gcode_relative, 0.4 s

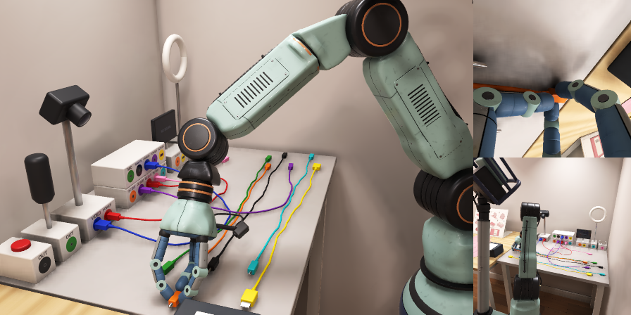R 421 351 12, -1 54 -84, -1 84 54, 6, tips 0 -6 131, 13 6 146, -11 6 146. Base. Camera 150 843 446, 30 -89 -35, -95 -32 -2

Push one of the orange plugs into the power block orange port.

G91 G1 X-0.6 Y-1.3 Z5.7 A0.1 B-0.1 C-2.0 S0.0
M100 (thumb) 0.0 1.3 -1.2
M100 (index) 1.0 1.1 1.1
M100 (middle) -0.7 1.5 0.5
